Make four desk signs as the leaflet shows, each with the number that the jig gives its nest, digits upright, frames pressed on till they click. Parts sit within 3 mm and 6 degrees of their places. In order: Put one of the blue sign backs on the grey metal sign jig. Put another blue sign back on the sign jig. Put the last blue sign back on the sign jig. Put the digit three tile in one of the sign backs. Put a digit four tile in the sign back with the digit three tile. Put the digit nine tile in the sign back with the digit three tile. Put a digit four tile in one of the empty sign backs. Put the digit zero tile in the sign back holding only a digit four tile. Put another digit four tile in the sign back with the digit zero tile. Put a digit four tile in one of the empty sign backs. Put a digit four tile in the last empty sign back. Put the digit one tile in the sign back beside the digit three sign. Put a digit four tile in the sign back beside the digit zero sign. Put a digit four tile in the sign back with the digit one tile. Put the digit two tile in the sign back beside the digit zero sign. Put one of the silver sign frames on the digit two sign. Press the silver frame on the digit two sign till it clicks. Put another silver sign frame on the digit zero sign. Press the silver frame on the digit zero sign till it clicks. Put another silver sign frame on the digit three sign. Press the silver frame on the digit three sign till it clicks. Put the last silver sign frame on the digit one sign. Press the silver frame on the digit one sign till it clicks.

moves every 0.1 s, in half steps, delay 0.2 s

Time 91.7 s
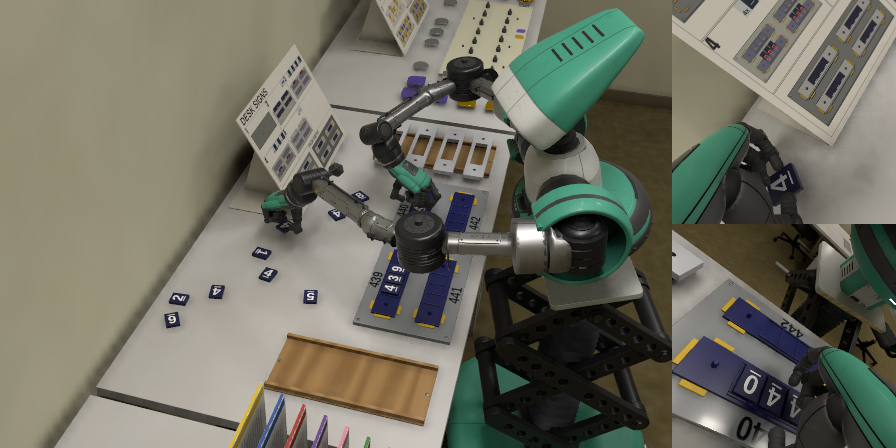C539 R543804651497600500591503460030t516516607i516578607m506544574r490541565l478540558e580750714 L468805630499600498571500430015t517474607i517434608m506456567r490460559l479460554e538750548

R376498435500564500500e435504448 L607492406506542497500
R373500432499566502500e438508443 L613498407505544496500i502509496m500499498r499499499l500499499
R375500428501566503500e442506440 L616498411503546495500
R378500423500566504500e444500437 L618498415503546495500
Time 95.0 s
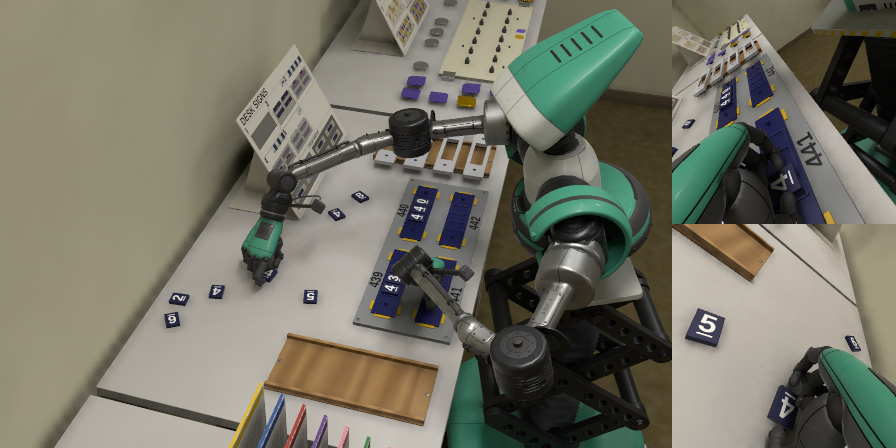C539 R459813596499600500457499410030t516516607i516578607m506544574r490541566l479539560e542755656 L552809573513599503472506404015t517474607i518434608m506455563r490458556l478458551e575753476

L500506500491500520500
L502504501494500515500
hold
hold
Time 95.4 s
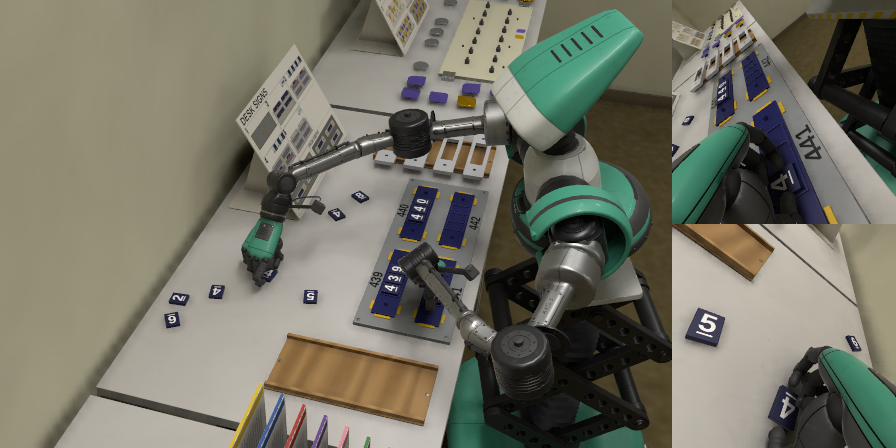C539 R459813596498600500458499409030t516516607i516578607m506544574r490541566l479539560e542755656 L551809572503600498472499404015t517474607i518434608m506455563r490458556l478458551e575753476

Rt500502499i500497500 Lt500495497i501507497r500499500
Rt500504499i500495500 Lt500498499i500502499
Rt501505499i501495500 Lt500501500i500499500r500501500
Rt501505500i501495500 Lt500502500i500499500r500501500
Ri501495500 Lt500503500i500498500
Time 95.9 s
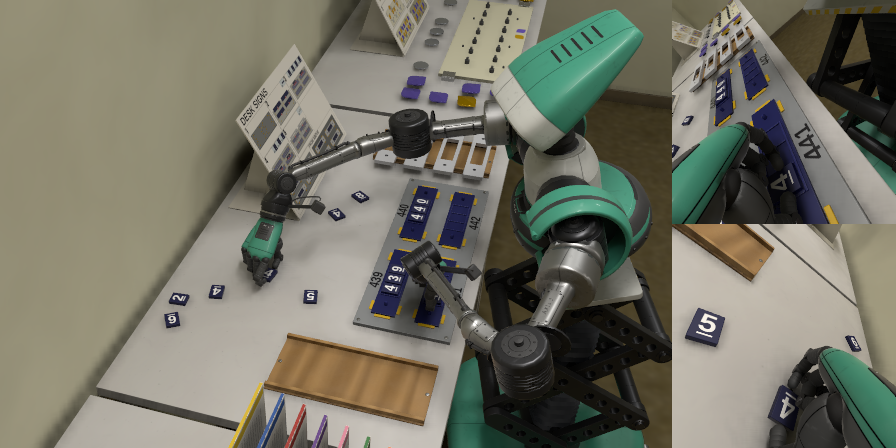C539 R459813596498600500458499409026t516519607i516574608m506544574r490541566l479539560e542755656 L551810572502600498472498404015t517474607i518433608m506455563r490457556l478458551e575753476

Ri500495500 Lt500503500i500497500
Rt499499499i500499499 Lt499506501i499494500m500500502r500500501l500501501
Rt499502499i500497499m500500498r500500498l500501498 Lt496511501i498491499m500501506r500502503l500500503
Rt500506498i501494497m500500497r500500497l501500497 Lt496511501m500502507r500501506l500501504
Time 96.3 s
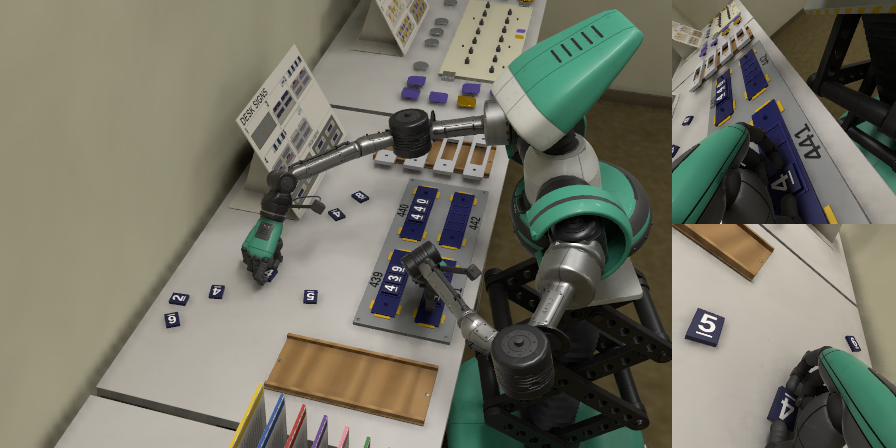C539 R459813596498600500457499409021t517521607i517570608m506544574r490541566l479539560e542755656 L551810572502600498472498404021t517478607i518429608m506455563r490458557l478458551e575753476

Rt500502499i500498499m500500497l501500497 Lt498509500m500501507r500501504l501503504
R500498500m500500497r500500497l501500497 L500500500t501505500m500500505r500500503l501502504
R500488500t500502499i500497499m500500497r500500497 L499490497m500499504r500500502l501501504
R504474500t501505499i501493499m500500497l500501498 L495476497500496500500t502502499r500500502
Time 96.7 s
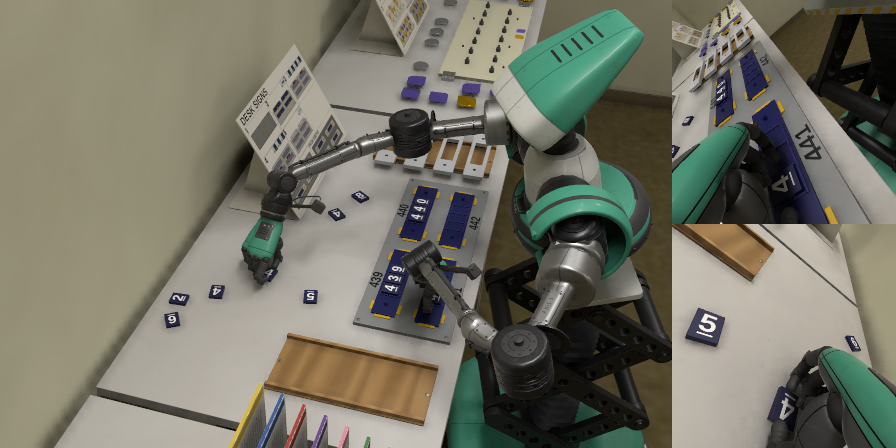C539 R459813597498600500457499409020t516522606i517570607m506544571r490540563l479539557e542755656 L551809572502600497472498404033t513487608i516422607m506457571r490460562l478461556e575753476

R518460505500492500500t501506499i501493498m500500497r500501497l500501498 L474468502500484500500t502499499r500500502
R538456514500482500500t500507498i501492497m500500497 L450468504500472500500t501496499r500500502l500500501
R564462524499466502500t500508498i501491497m500500497r500501498l500501498e511486575 L421476506502458501500t501496499r500500502
R589472534499454502500r500501498l500501498e519492589 L402484507501448503500
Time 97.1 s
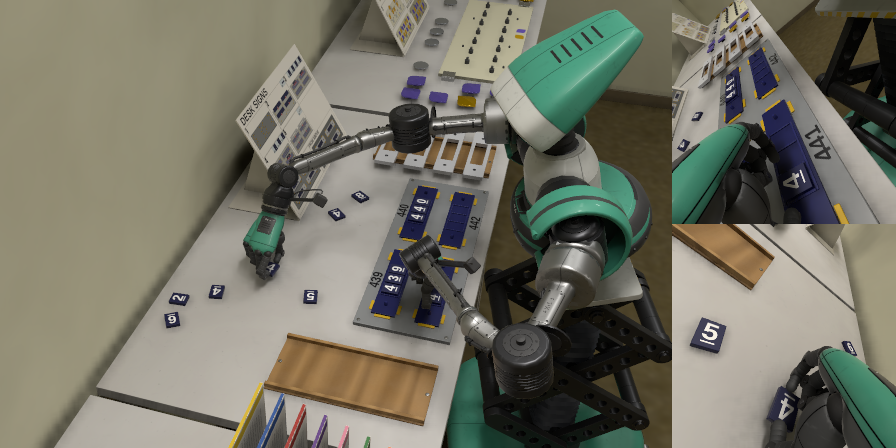C539 R461807597498600500461499408020t517522607i517570608m506544567r490541559l479540554e542753659 L548805572502600498479498402034t516488608i516422607m506456574r490460564l479461559e575751476

R610482541499444502500m500501498e529502592 L385490509501438503500
R623490543497438501500e535510588 L378494510499434502500
R628496546497434501500t500509497r499501499l500501499e538510580 L373498510499432502500
R630500547497432501500e538512572 L372498511501430503500
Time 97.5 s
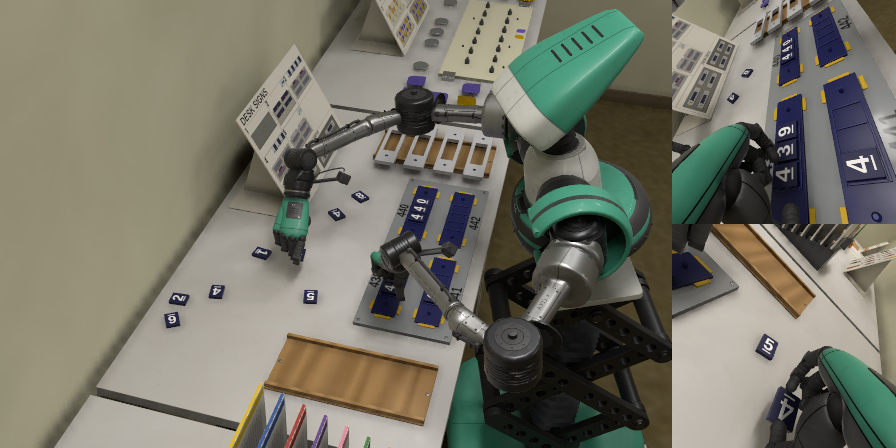C539 R479802603495600499492498400020t517522607i517570608m506545564r490542557l478541552e546751676 L528802574502600499516498401031t516484607i516422607m506456574r490460566l479461560e571750478

R628500546497432501500e538510563 L371498510500430504500
R630500547497432498500e540508556 L371498510498430503500
R630498547497432498500e539504549 L371500510498430503500
R628498546497432498500e539502545 L373500510498430503500
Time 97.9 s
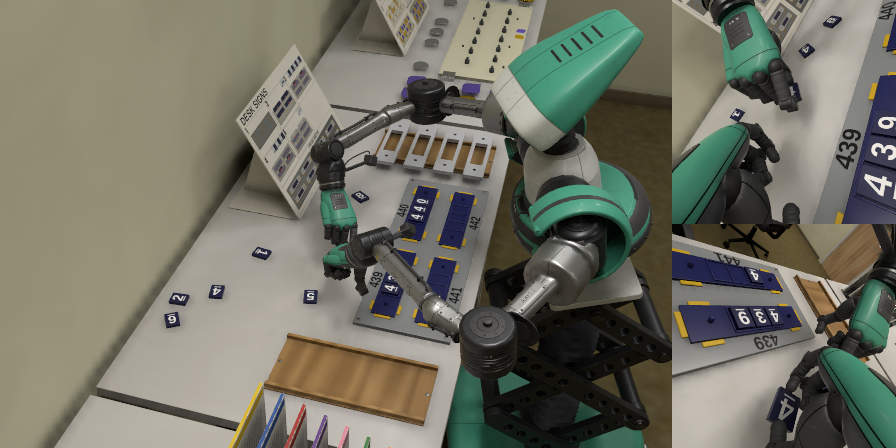C539 R504802611493600495536498407021t517522607i517570608m506545563r490543556l478542551e554753691 L502802577502600499560498420030t516484607i516422607m506456574r490460566l479461560e562751485

R628500546497432498500e538502542 L381500509497434505500
R628500546495432497500e538502539 L389500509497440505500
R628500546495432497500e537500537 L407500507498448503500
R624498544495434497500e535498531 L424500506498458503500
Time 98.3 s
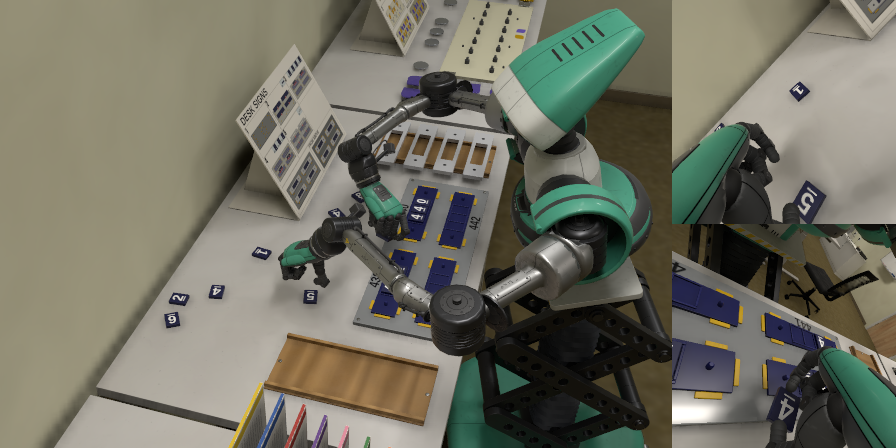C539 R530802620495599491574497433021t517522607i517570608m506545563r490543556l478542551e563754701 L478801579501600498589498455030t516484607i516422607m506456574r490460566l479461560e551751498

R616498542497438496500 L445500504498470503500
R605498538497444496500 L464500503498480503500
R588500531497454496500 L481500501499488502500
R571500524497462496500 L493498501
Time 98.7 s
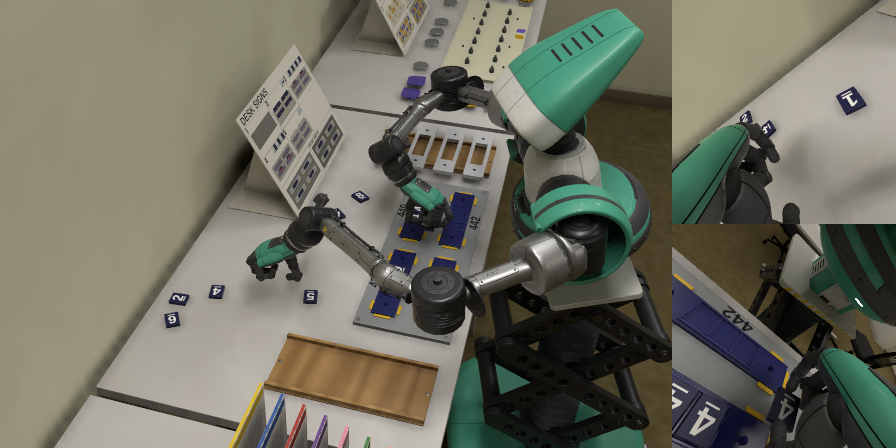C539 R554802627500599487595496470021t517522607i517570608m506545563r490543556l478542551e571753708 L464801580500600498598499480030t516484607i516422607m506456574r490460566l479461560e544751510

R552500518499472497500
R536498513499480497500
R519500506
hold
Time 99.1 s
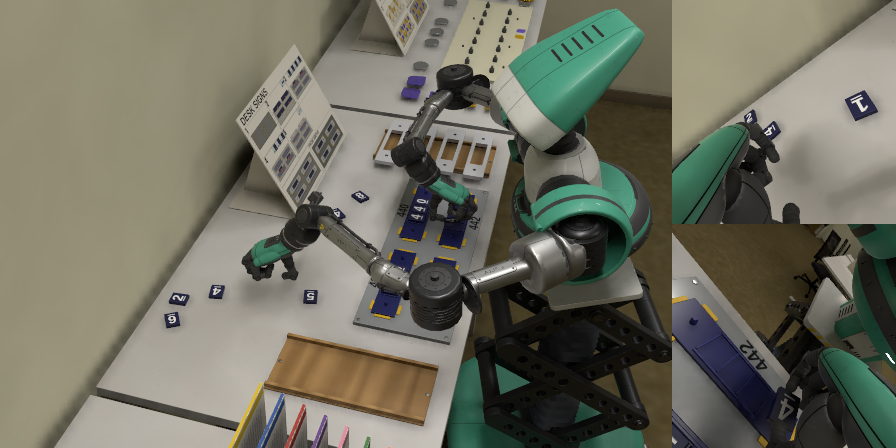C539 R567802632504599486600495494021t517522607i517570608m506545563r490543556l478542551e575754710 L462801580500600498599500484030t516484607i516422607m506456574r490460566l479461560e543751513

hold
R500498500
hold
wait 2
R500500500
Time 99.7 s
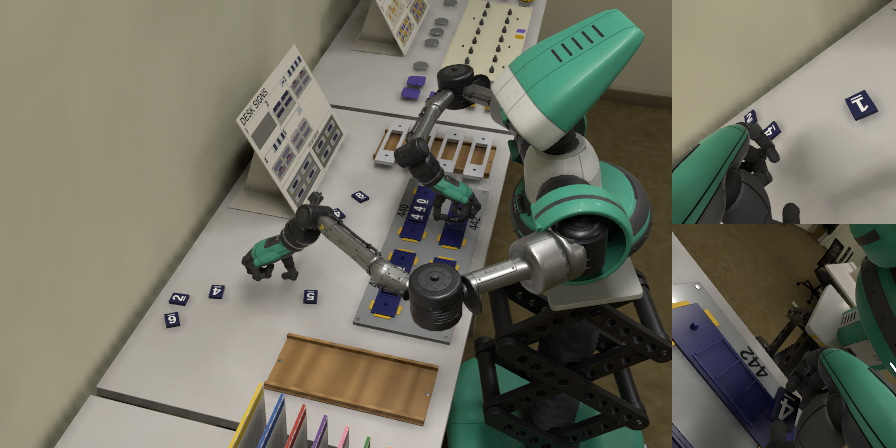C539 R569802632505599486600494497021t517522607i517570608m506545563r490543556l478542551e575754711 L462801580500600498599500484030t516484607i516422607m506456574r490460566l479461560e543751513

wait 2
B501501496
B504505483
B509511464
L498500499 B514516447
B516519438
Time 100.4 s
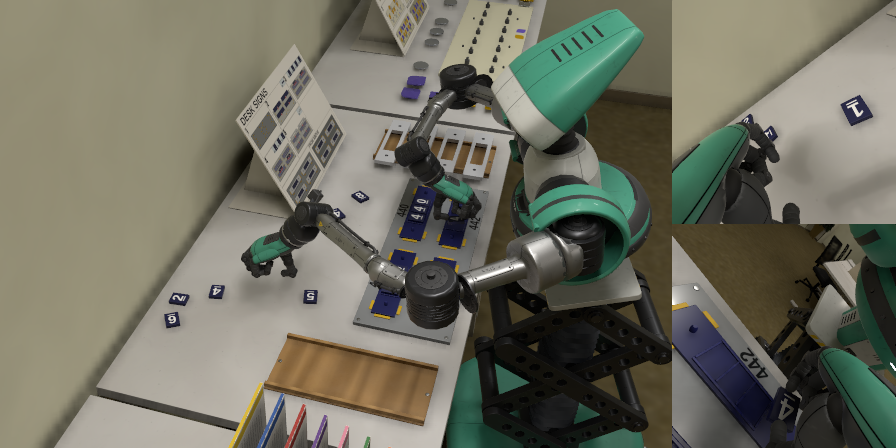C539 R569802633505599486600495494021t517522607i517570608m506545563r490543556l478542551e577754711 L461801584500600498598500481030t516484607i516422607m506456574r490460566l479461560e541751514

B516519436
B514517442
B511513455
B506507474
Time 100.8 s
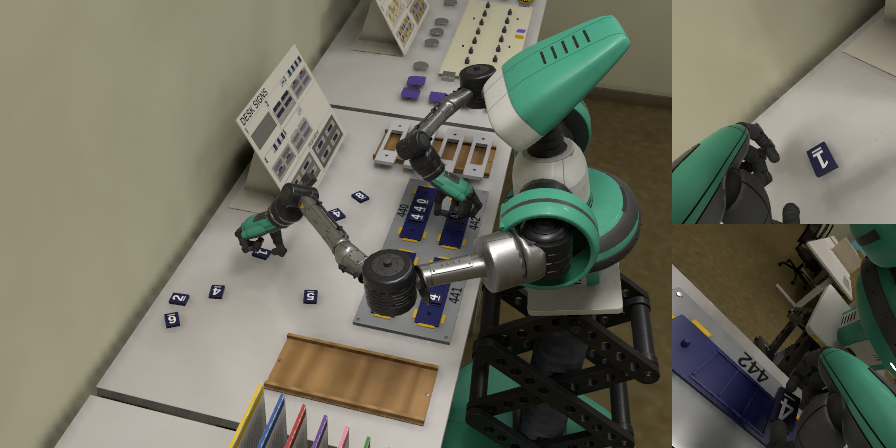C539 R570802636502599485597494477021t517522607i517570608m506545563r490543556l478542551e590754712 L455801605500600498594500465030t516484607i516422607m506456574r490460566l479461560e523751522

hold
hold
hold
hold
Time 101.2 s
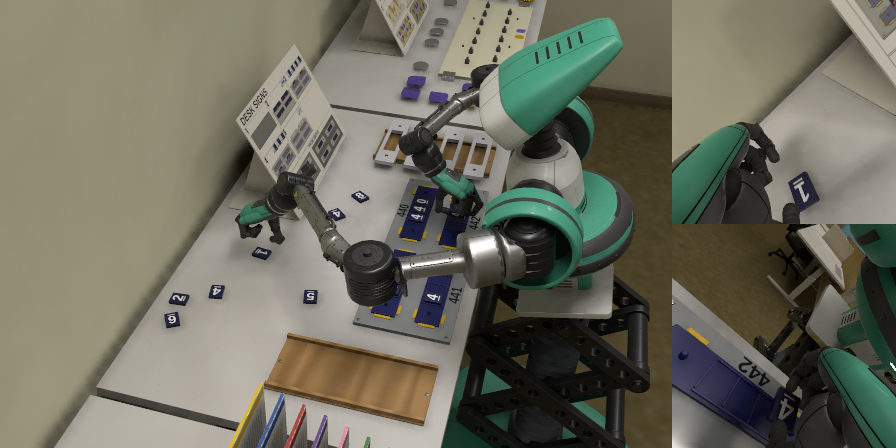C539 R570802637501599485595494471021t517522607i517570608m506545563r490543556l478542551e597754711 L454801614499600498591500459030t516484607i516422607m506456574r490460566l479461560e514751529

hold
hold
hold
R502506501507500499500 L501512498
